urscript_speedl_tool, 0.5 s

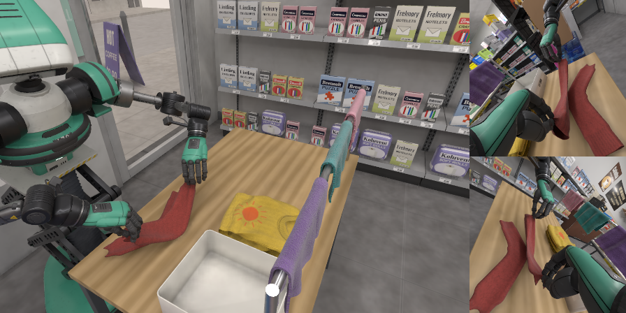R -283 550 493, 16 98 8, 86 -18 48, 0, tips 15 44 122, 20 56 124, 4 56 124, -13 53 121, -27 55 109. L -149 551 710, -2 99 -16, 6 17 98, 0, tips 16 -43 122, 21 -57 125, 4 -55 124, -13 -52 122, -28 -54 110. Base. Camera 666, -1 55 84, 100 2 0

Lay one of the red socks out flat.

speedl(in_tool([0.035, -0.015, -0.006, 0.00, 0.00, 0.00]), a=5) # right
rq_move(255) # right
set_thumb([0.000, 0.000, 0.000]) # right
set_index([0.000, 0.000, 0.000]) # right
set_middle([0.000, 0.000, 0.000]) # right
set_ring([0.000, 0.000, 0.000]) # right
set_little([0.000, 0.000, 0.000]) # right
speedl(in_tool([0.030, 0.020, -0.008, 0.00, 0.00, 0.00]), a=5) # left
rq_move(255) # left
set_thumb([0.000, 0.000, 0.000]) # left
set_index([0.000, 0.000, 0.000]) # left
set_middle([0.000, 0.000, 0.000]) # left
set_ring([0.000, 0.000, 0.000]) # left
set_little([0.000, 0.000, 0.000]) # left
set_base([0.000, 0.000, 0.000])
